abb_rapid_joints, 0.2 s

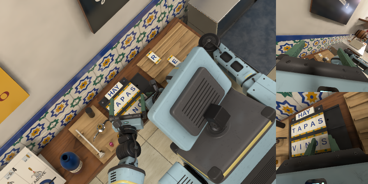R joints 110 14 -95 114 -141 86 107, 502 31 42, 65 14 -74, 0 -98 -18, 40. L joints 34 128 19 140 0 -7 -38, 429 153 405, 72 -68 -12, -68 -73 10, 110. Torso joints 408. Base. Camera -101 394 1887, 33 -18 -93, -72 -69 -12
T_ROB_R: MoveAbsJ [109.8,14.3,-94.9,113.9,-140.7,86.3,106.8], vmax, fine, tool0;
T_ROB_R: g_MoveTo 40.4;
T_ROB_L: MoveAbsJ [34.5,127.6,19.4,139.5,-0.2,-7.0,-38.2], vmax, fine, tool0;
T_ROB_L: g_MoveTo 110.0;
Set_torso [407.9];
Set_base [0.0,0.0,0.0];

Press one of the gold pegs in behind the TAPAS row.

T_ROB_R: MoveAbsJ [111.2,16.1,-89.3,111.8,-127.0,88.3,102.5], vmax, fine, tool0;
T_ROB_R: g_MoveTo 30.7;
T_ROB_L: MoveAbsJ [34.3,127.6,19.5,139.5,-0.2,-7.1,-38.1], vmax, fine, tool0;
Set_base [0.0,0.2,0.0];
